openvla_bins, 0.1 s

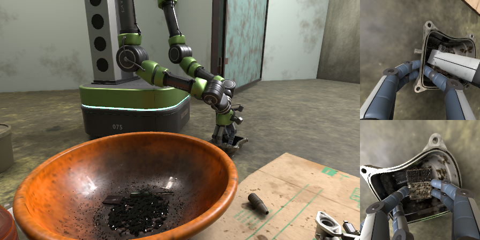R 191 101 915, 5 97 24, -77 18 -61, 44, tips 0 -30 145, 12 30 146, -12 31 147. L 215 73 971, 12 99 -9, -56 -1 -83, 2, tips 0 12 145, 12 -5 146, -12 -9 144. Camera 388, -1 -96 -29

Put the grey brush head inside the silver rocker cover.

128 128 128 128 128 128 58 128 128 128 128 128 128 128 128 128 128 128 128 128 128 128 0 128 128 128 128 128 128 128 128 128
